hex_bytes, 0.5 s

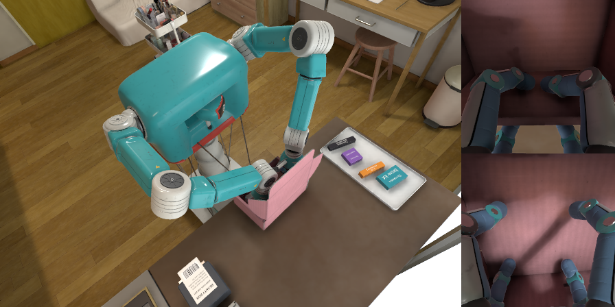R -11 948 408, -1 100 0, 100 1 -6, 83, tips 0 -48 123, 48 0 123, 0 48 123, -47 0 123. L 94 945 524, -6 100 -7, -100 -6 7, 12, tips 0 13 116, 14 0 118, 0 -13 118, -12 0 118. Base. Camera 1739, -12 82 55, 99 14 0

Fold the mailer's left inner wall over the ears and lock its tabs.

80080080080080080058280080080080080080080080080080180080D800800800800800800FFF800800800800800800800800800800800800800800800
